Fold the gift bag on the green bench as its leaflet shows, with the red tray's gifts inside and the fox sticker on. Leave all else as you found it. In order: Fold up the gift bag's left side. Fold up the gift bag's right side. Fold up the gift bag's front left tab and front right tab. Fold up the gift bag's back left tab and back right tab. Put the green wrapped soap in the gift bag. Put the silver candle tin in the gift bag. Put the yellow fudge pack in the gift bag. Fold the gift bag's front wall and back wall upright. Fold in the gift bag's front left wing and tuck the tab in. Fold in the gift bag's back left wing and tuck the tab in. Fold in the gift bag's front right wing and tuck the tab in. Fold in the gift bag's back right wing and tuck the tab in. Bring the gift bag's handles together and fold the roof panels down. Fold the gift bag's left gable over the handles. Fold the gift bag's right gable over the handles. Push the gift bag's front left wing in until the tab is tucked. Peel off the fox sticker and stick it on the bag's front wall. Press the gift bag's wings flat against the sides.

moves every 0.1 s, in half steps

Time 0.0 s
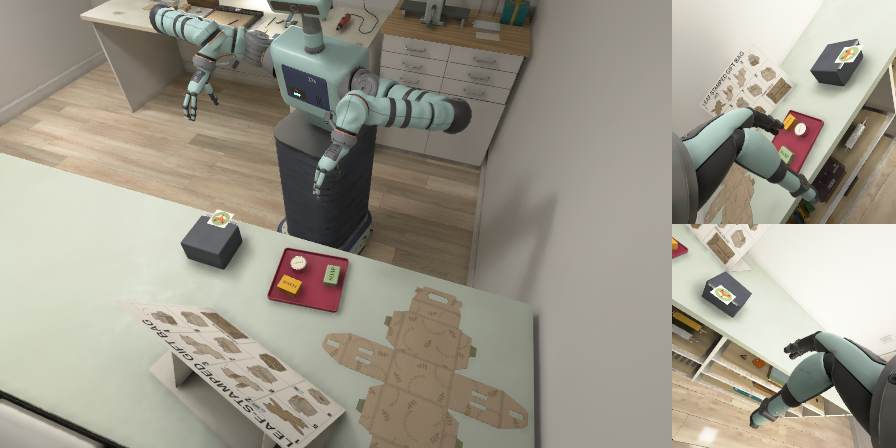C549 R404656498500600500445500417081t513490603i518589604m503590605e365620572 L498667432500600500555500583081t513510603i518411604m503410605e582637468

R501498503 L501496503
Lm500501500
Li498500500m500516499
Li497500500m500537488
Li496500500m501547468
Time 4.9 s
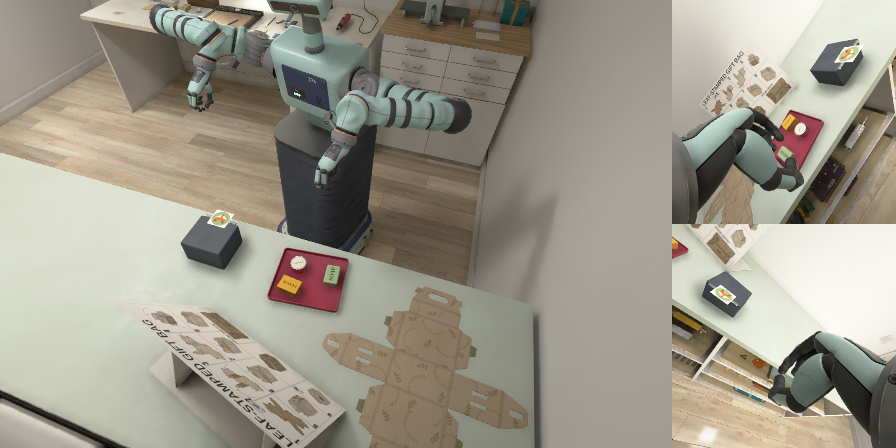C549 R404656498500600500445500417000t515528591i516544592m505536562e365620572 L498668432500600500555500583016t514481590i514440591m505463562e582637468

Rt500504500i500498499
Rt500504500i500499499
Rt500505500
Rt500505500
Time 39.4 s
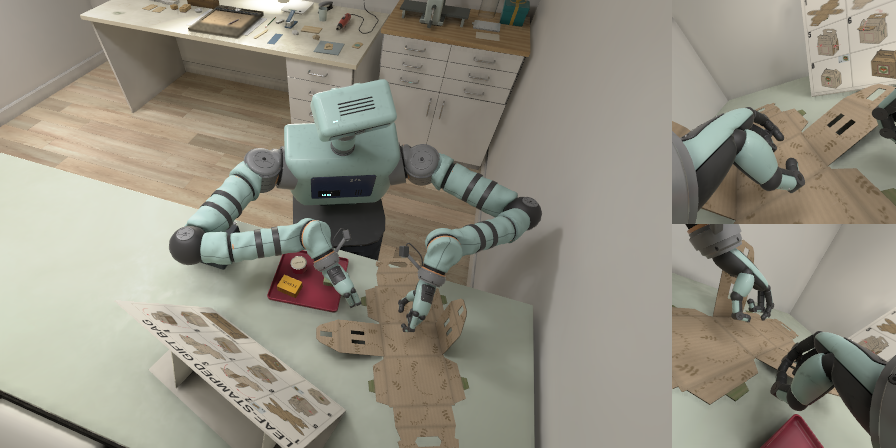C549 R513705364541590485529472409000t515533590i517543591m506536558e414672386 L545704354458590489499512599018t514482591i514439592m505464562e629676419

R394484444526496477500i500498499 L572518569490500445500
R391498445527490475500e404476588 L572518569490500445500
R411522449525486474500 L559524555492500455500
R448556459524484476500t500502500 L532536532496500474500
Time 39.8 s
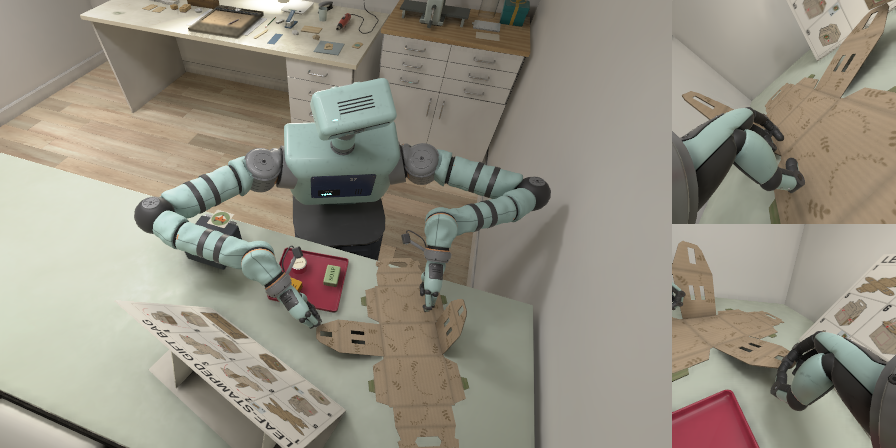C549 R491706352558581506532485406000t515533590i517542591m506536558e392667404 L561709368494598480505520598018t514482591i514439592m505464562e634669429

R484562473516486483500 L512540512
R510534487506494492500 L504528502
R524510500 L501514503
R532498506 L500506504498500499500
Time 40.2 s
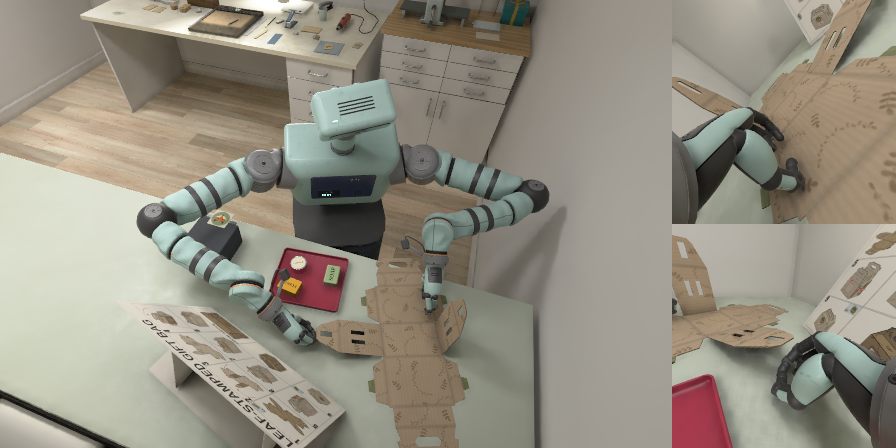C549 R492715348563576516536490407000t514533590i517542591m506536558e394672402 L563716369498598480506520598018t514482591i514439592m505464562e635672429

R534474507 L498502504
R533438504 L499502502
R540418503
R550418505 Lt500502501
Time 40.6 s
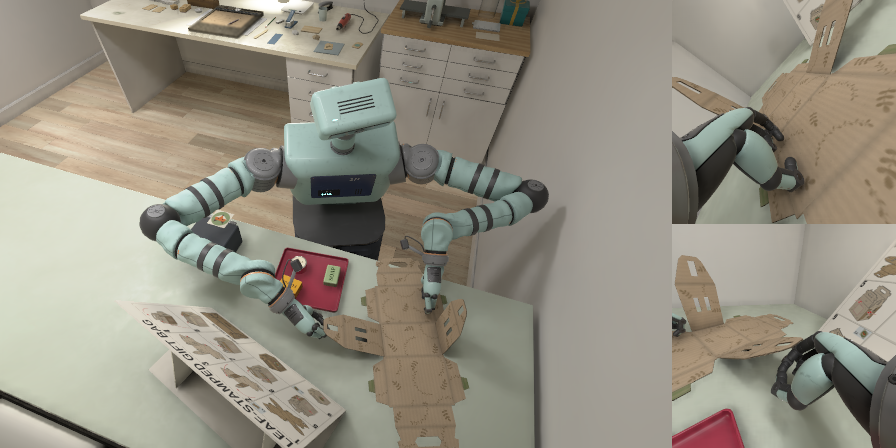C549 R500704349563576516536489407000t514533590i517542591m506536558e398669398 L563716369499598479506521598017t514481590i514439592m505464562e635673429

R562426504
R571440503499500502500e556472459 L499500502500500500500
R582456504 Lt500503501
R590472505497500503500
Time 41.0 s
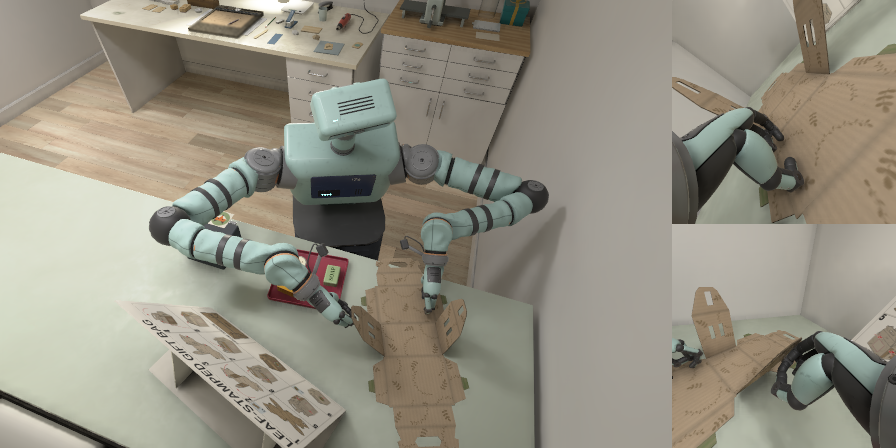C549 R515691349563576516536490407000t514533590i517542591m506536558e410663389 L563716369499598480506520598017t513481590i514439592m505464562e635673429

R592490506495500506500 Lt501503502
R592506506494500508500
R592518506494500508500 Lt501503502
R590526505494500508500
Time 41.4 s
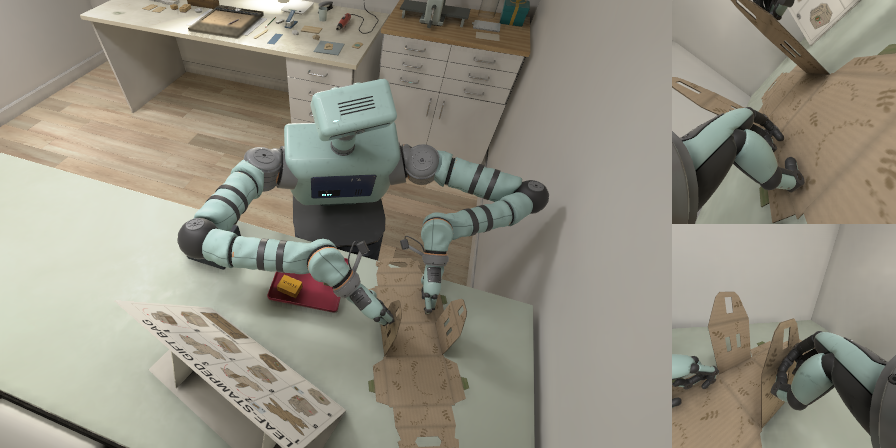C549 R536692350558581513537489408000t514533590i517542591m506536558e429662381 L563716369499598480506520598017t514481590i514439592m505464562e635673428

R586536503496502509500t501501499 L499502502
R580546503495502511500e590516485 Lt501504502
R566552503494500508500e576522492 Lt500504502
R549552504496500505500 Lt500505502
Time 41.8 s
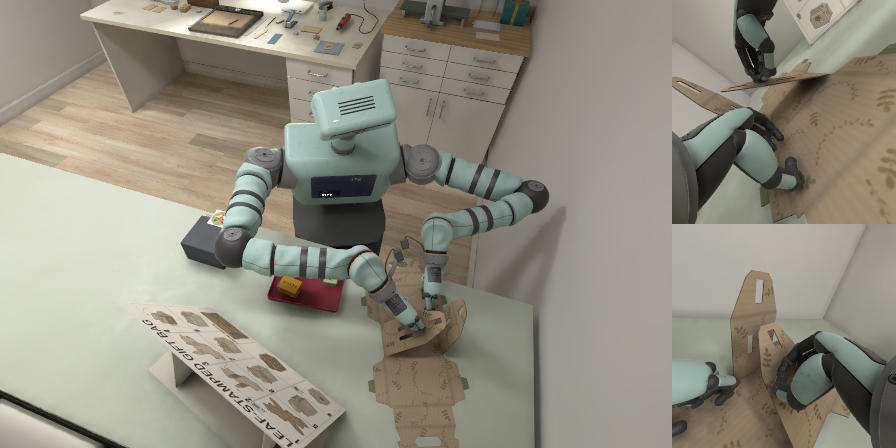C549 R554702350551585510538488408000t515533590i517542591m506536558e448666377 L563716369499598480506520598017t514481590i514439592m505464562e635673429

R527540503
R508518501
R485486504
R459452512500500496500t500503499i500497499 Lt500505502
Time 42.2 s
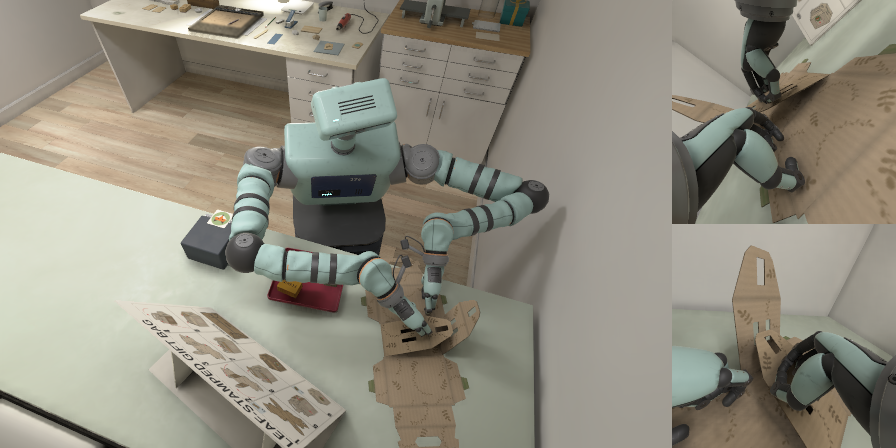C549 R556706350551586510538488408000t515533590i517542591m506536558e451668377 L563716369499598480506520598017t514481590i514439592m505464562e635673429

R440440521503500493500t501506498i501495497m500500499
R427450526506500492500t501507497i501493496m500500498 Lt500506502
R419466534506500492500t501507497m500500497
R417476538504498491500
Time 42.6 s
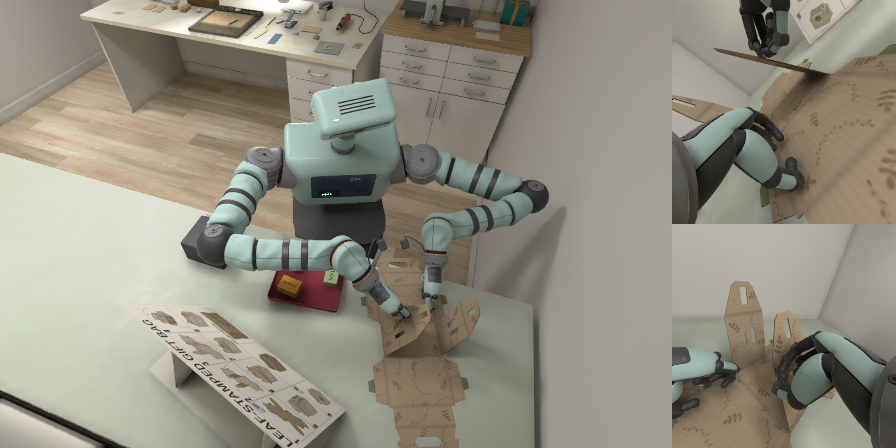C549 R541696356556582512536488408000t514534590i517542591m506537556e434664379 L563716369499598480506520598017t514481590i514439592m505464562e635673429

R418490542504498491500m500500498e409498527 Lt500506502
R419508545506500492500t502504498i501495497m500500498
R438512536505500494500t501500500i500499499m500501498
R472504518m500501500 Lt500506502
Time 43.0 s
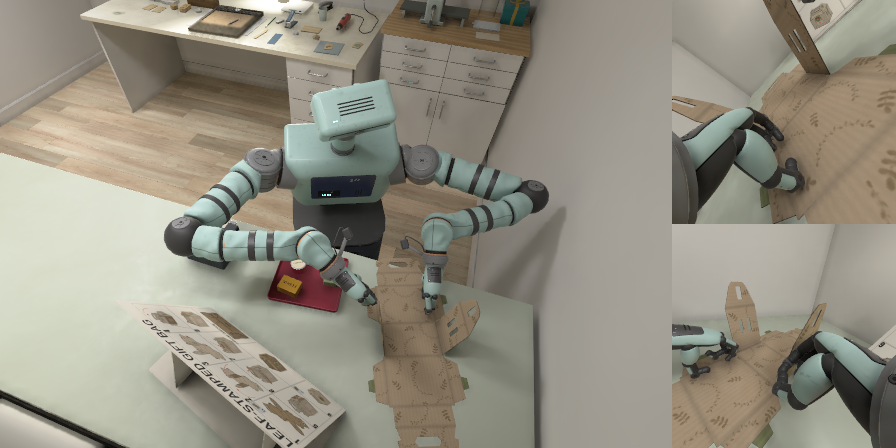C549 R525696364561578514536488407000t514534590i516542591m506537553e416665385 L563716369499598480506520598018t514482590i514439592m505464562e635673429

R494500508i501499499m500500502 Lt500506502
Ri501499499m500500503
Rm500500503
Lt500505501
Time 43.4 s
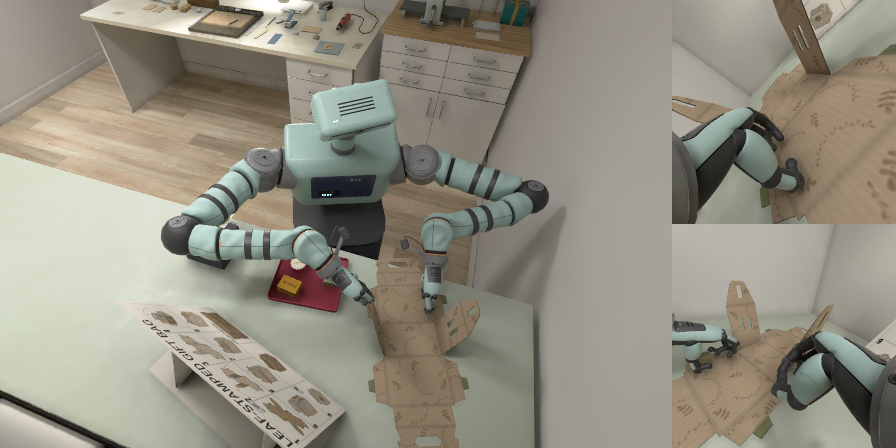C549 R524697365561578514536489407000t514533590i517543591m506537556e415665386 L563716369499598480506520598018t514482590i514439592m505464562e635673428

R499498502499496502500t501500499 L501500503500502500500t500503501i500503500
R500504504490484509500t500498500i499502500m500500502 L505486502500510500500t500499500i500505499
R501510507479472517500t500493501i499509501m500499504 L511472505500522500500t500498500
R500512511478466521500t500490501i498513501m500500505 L519474506501540498500t500496500
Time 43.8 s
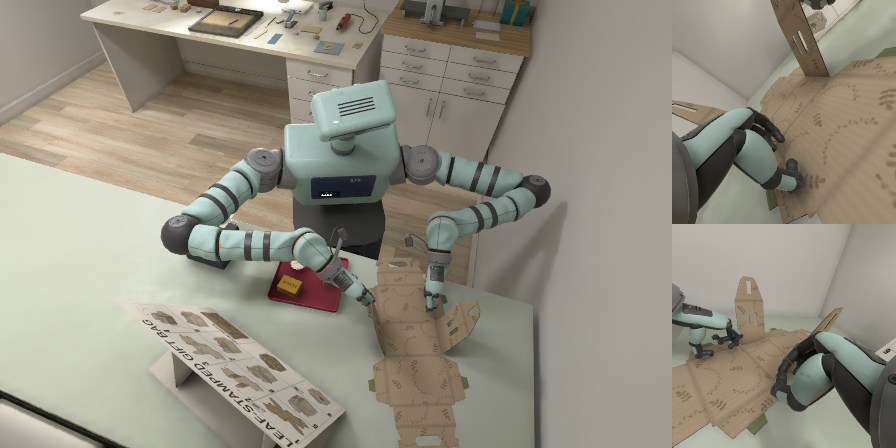C549 R524698365554583515548484413000t514531590i516545591m506537558e415664386 L564714369497598481515519597016t514482591i514443591m505464562e636669433

R499514513477464522500i498511500m500500504 L525484507503552499500t500496500i500501500
R500514511475464522500 L528488506503558499500t500499500
R500516511476464520500 L529488504503560499500t500498499i500503499m500500499
R498516510476464520500 L529490504503558499500t500499500i500501500m500499500
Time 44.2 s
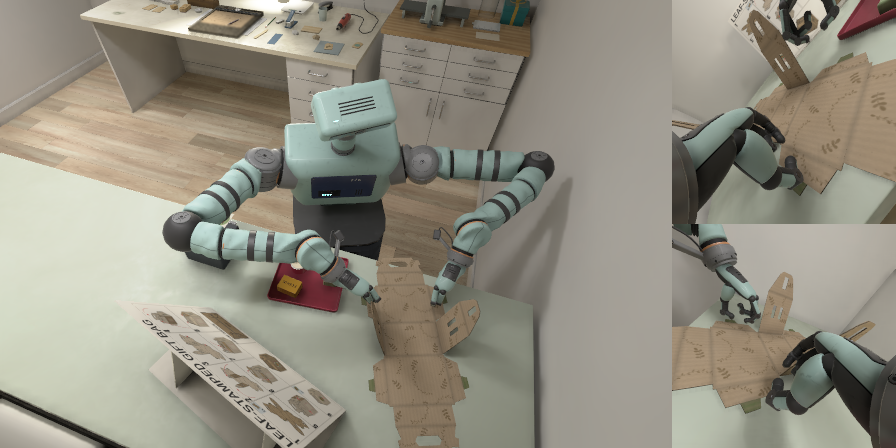C549 R524703368536593511572480434011t514523591i514556592m506537562e417661385 L570711370491599486554516582012t514479591i514444591m505464562e639661446

R498514510477464522500 L527490503501558498500t500499500i500502500m500499500
R499516513477464522500 L527490503502558496500t501499500i500499500m500500501
R499516513476466520500 L524490504502558496500i500499500
R498524510482474516500 L519502506503550499500t500499500
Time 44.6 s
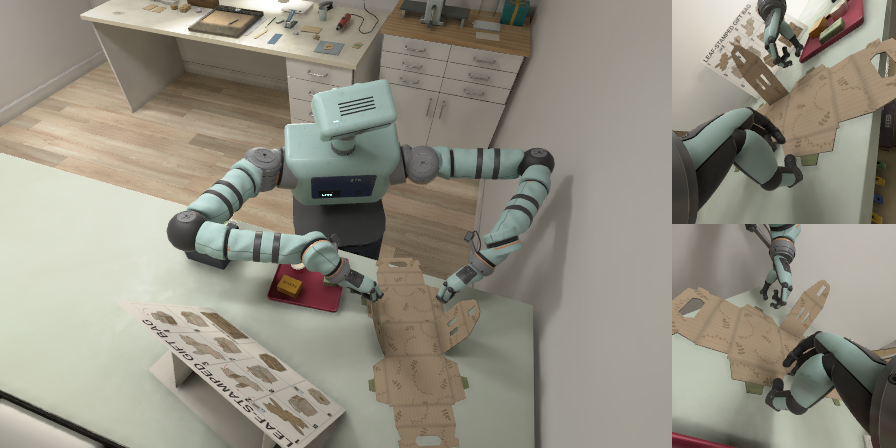C549 R523707369518598501590483459011t514523591i514556592m506537562e421659384 L576710371488599492584514552011t515477590i515445591m505463562e640661447

R499528508488482512500 L513512506502538501500
R498516504493490506500 L505510502500520500500
hold
R497498503 L498496504
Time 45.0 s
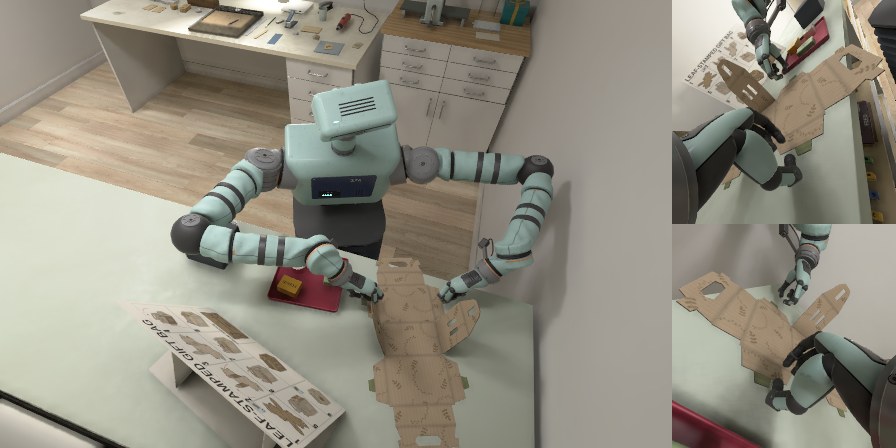C549 R523711370513599496594486469011t514523591i514556592m506537562e422660383 L578712371487599494592515536010t514477591i515444591m505463563e640664445

hold
hold
R499498502
R499508502499500502500 L495506502501500498500
